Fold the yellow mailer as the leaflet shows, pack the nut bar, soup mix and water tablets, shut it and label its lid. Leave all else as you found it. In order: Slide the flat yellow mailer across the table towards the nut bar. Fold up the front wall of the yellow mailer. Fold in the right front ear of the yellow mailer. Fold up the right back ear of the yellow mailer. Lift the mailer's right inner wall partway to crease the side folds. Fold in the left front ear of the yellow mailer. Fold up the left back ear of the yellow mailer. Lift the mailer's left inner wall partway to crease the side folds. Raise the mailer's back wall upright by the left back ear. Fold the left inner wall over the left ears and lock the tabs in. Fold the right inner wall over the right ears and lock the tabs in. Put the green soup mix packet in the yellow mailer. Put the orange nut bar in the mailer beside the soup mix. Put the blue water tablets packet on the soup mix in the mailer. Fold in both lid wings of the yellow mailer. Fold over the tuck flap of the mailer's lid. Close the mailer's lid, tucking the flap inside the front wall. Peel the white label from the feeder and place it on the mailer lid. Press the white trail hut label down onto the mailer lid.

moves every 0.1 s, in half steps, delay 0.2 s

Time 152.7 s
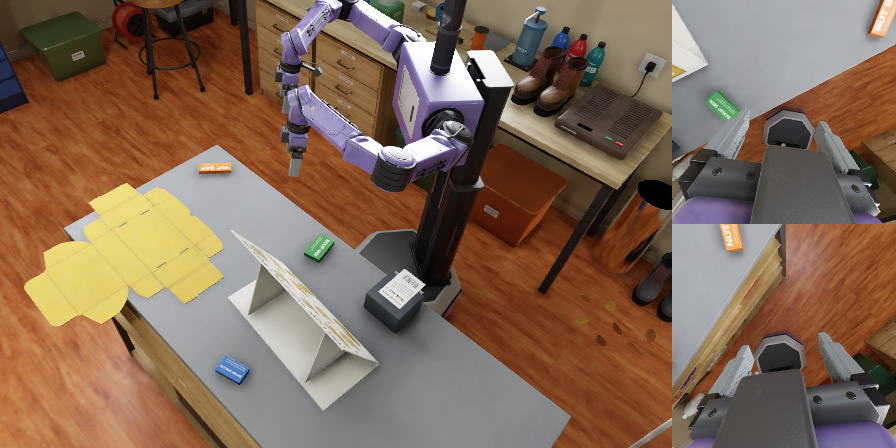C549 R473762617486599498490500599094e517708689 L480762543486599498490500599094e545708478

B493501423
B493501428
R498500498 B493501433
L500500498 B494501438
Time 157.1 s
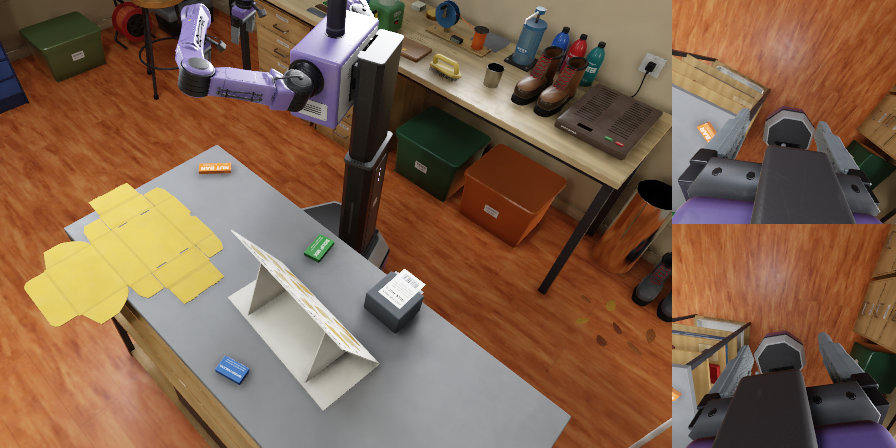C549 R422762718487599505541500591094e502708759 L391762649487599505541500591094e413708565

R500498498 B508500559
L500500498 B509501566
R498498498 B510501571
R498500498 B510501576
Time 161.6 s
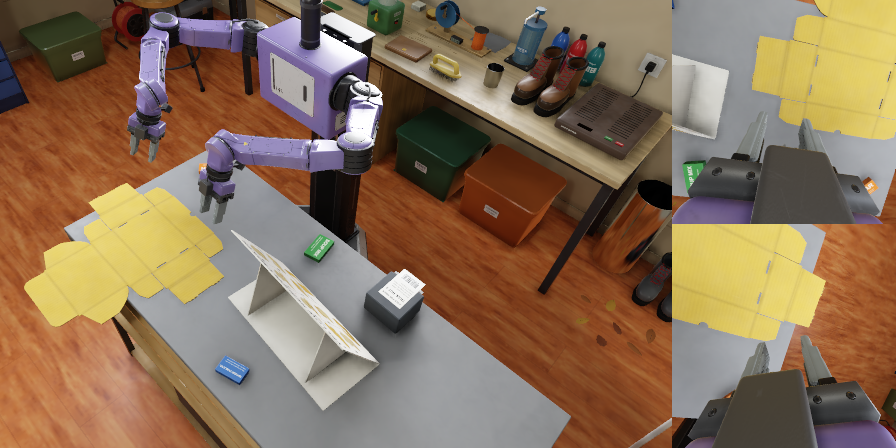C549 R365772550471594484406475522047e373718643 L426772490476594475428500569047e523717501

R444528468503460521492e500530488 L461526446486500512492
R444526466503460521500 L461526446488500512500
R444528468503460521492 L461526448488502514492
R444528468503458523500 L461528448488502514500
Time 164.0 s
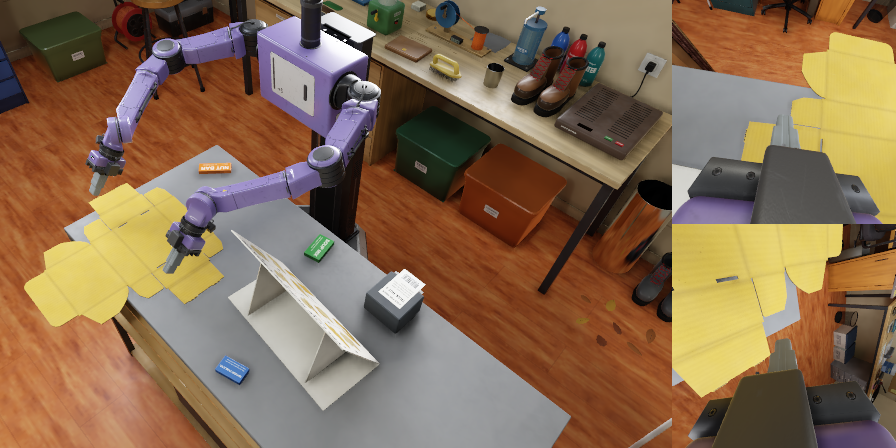C549 R328795528456579457445438444000e377737629 L400794456453575453429500571000e502735507

R488558486 L488556486
R497542495 L497542495
R500534500e512524490 L500534500
R500524500 L500524500
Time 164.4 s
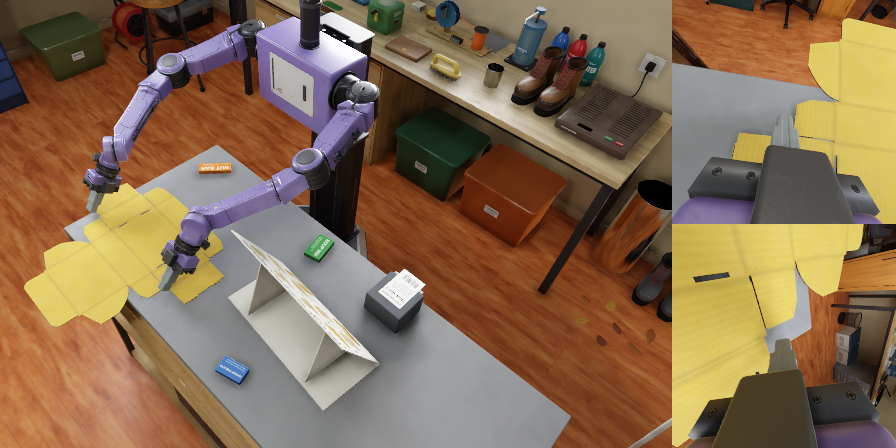C549 R324807524456579457444438444000e382742621 L396806452453575453429500571000e495742512

hold
hold
hold
R505502507 L503504507
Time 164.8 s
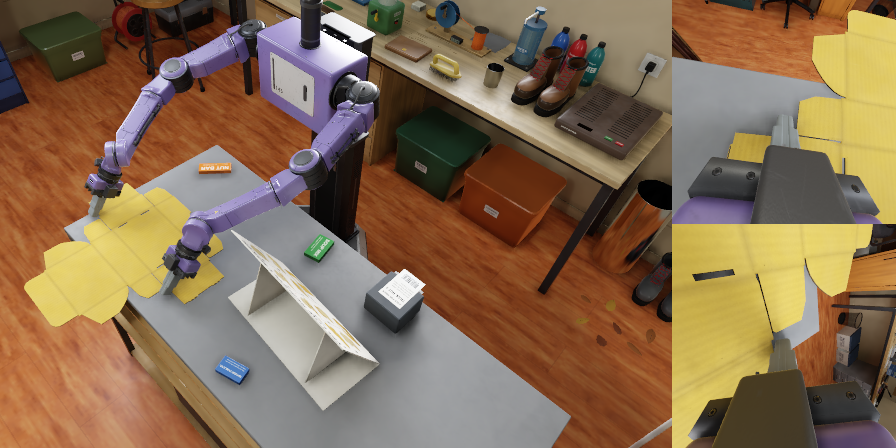C549 R325811524456578456445438444000e383744621 L396810452453574453429500571000e494743513

R510500514 L510502514e524498485
R518500519500498498500 L521502523500498500500e540494475
R523500522500496498500 L532502531500496500500
R529500522500494498500 L543502538500494500500
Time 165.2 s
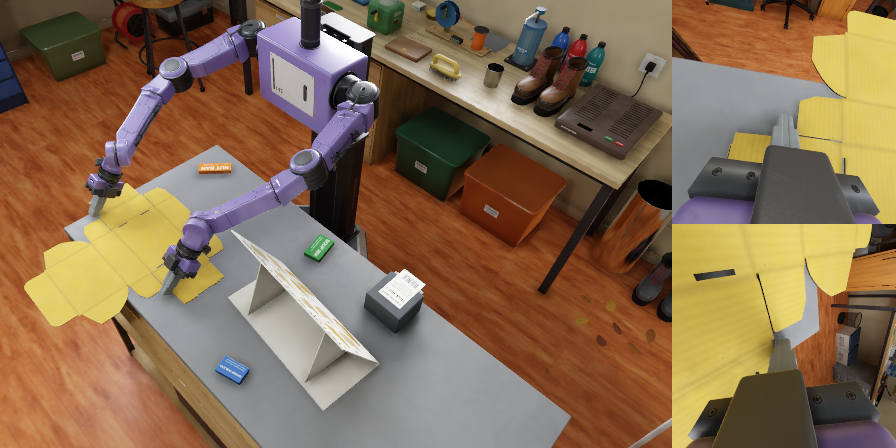C549 R325811525456578456445438445000e381743624 L397810453453574452429500571000e497743511

R531500523502492500500 L547502539502492500500
R531502523502492500500 L551502542502492500500
R533502521502492500500 L553502542502492498500
R533504523500492498500 L554504544500492498500e555494480
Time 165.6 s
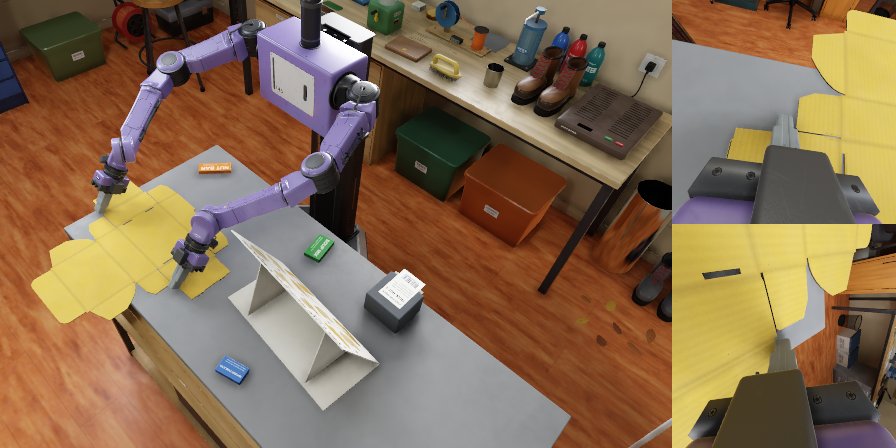C549 R329810528457578455446438443000e378742629 L402809458454574451427500569000e503741507

R535504523500492498500 L552504544500492498500
R535504523500490498500 L552504544500492500500
R535504523502490498500e489502533 L552504544502492498500
R535504521502490498500 L552502546502492498500
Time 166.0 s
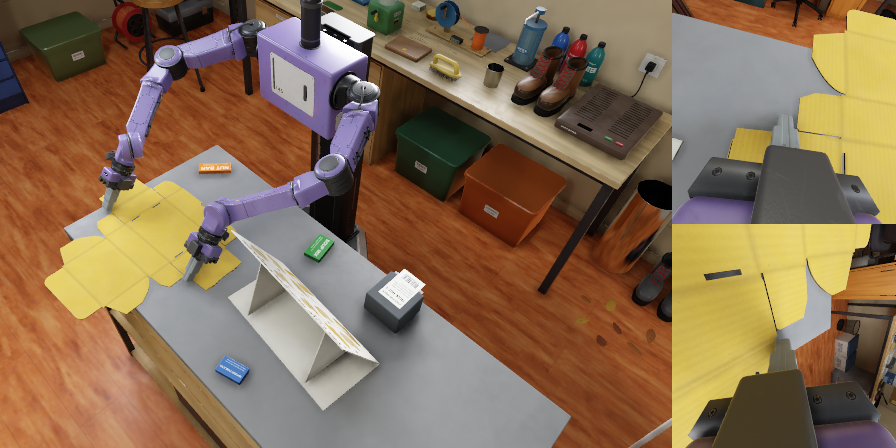C549 R334810531459578453449438441000e375741635 L411809465456574449424500565000e513739504

R535504523502492498500 L552502546502492498500
R535504523500492498500 L552502546500492500500
R535504523500492498500 L552502544500492500500e539506496
R535504521500492498500 L550504544500492500500
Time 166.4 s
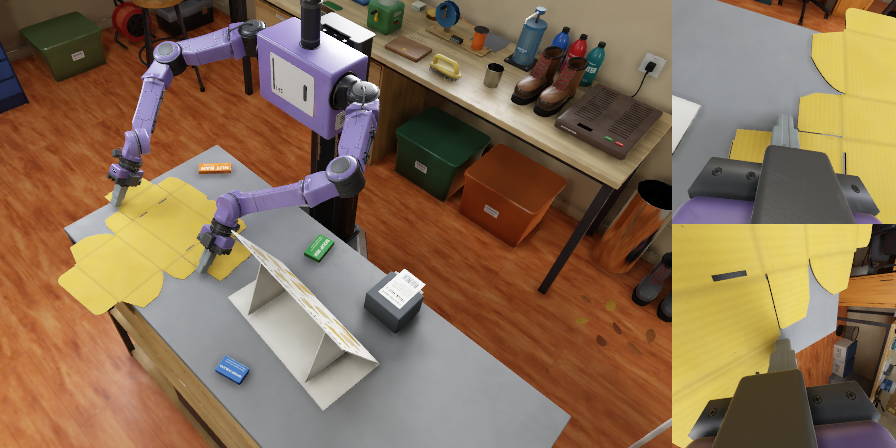C549 R340810535462578451452438438000e373740642 L420809473459574447421500561000e522737501

R533504521502492498500 L549504541502492498500
R532504519502492500500 L545504539502492498500
R526504516 L538502534502494498500
R514500504500496498500 L522500517
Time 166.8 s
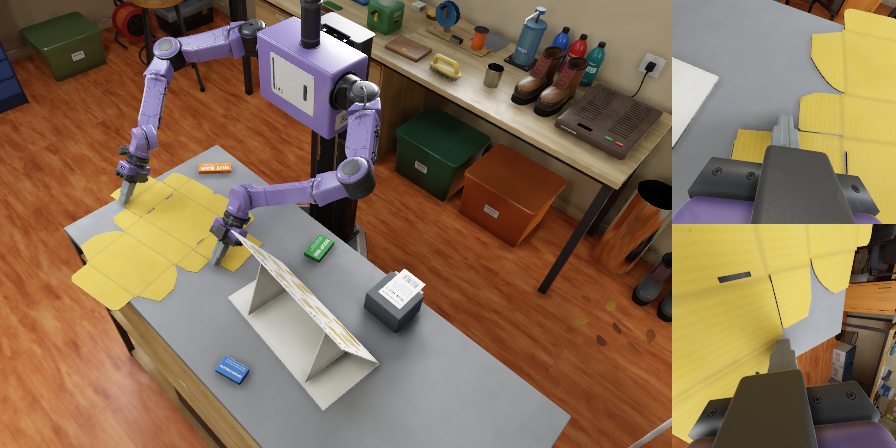C549 R346810539464578449455438436000e372739647 L429809480461574445418500558000e528738501

R501494492 L506492499
R496476487e500498498 L495474489
R501456494502500498517 L491456493502498498516
R532454515511500494500 L480458515511498492500
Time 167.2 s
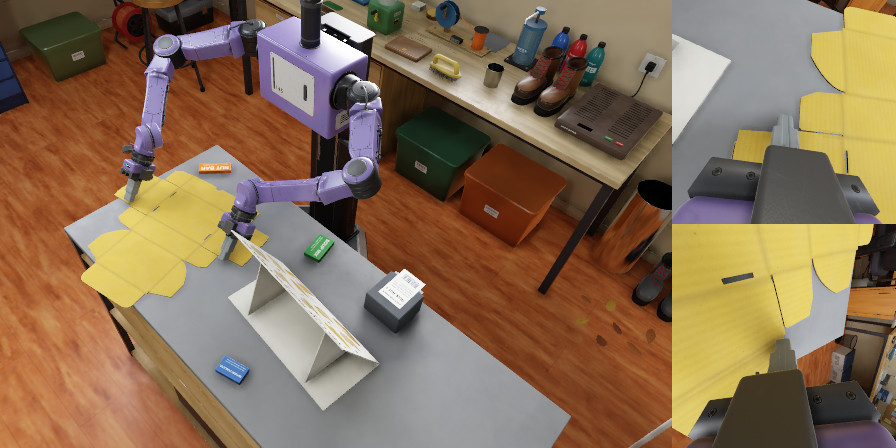C549 R348810540466579449456438435000e372739648 L432809483462574445417500556000e530738501

R566464536520500487534 L468472540522500485529
R592478552529500482500 L454486556531500480500e435486505
R601486555533500479517 L449492561534500477515e424488509
R605486556533500479500 L447492561536500477500e423494513
